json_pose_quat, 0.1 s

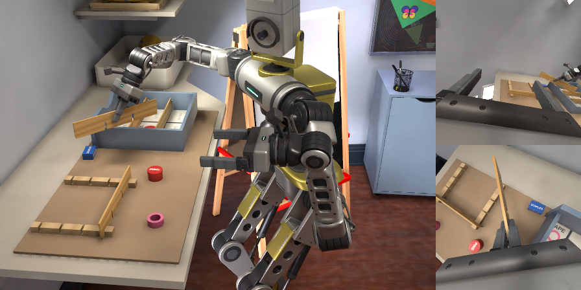R 484 -259 177, 53 16 -83, 28 -96 0, 4. L 380 377 369, 83 -56 -7, -56 -83 -1, 110. Base. Camera 688 1212 859, -31 -82 -48, -93 36 -1
{"right": {"position": [0.484, -0.259, 0.177], "rotation": [0.041, -0.948, -0.137, -0.286], "gripper": 0.004}, "left": {"position": [0.380, 0.377, 0.369], "rotation": [0.197, 0.699, -0.215, 0.653], "gripper": 0.110}, "base": [0.000, 0.000, 0.000]}

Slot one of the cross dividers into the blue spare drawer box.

{"right": {"position": [0.446, -0.308, 0.176], "rotation": [0.012, -0.956, -0.055, -0.287], "gripper": 0.000}, "left": {"rotation": [0.196, 0.699, -0.214, 0.653]}}
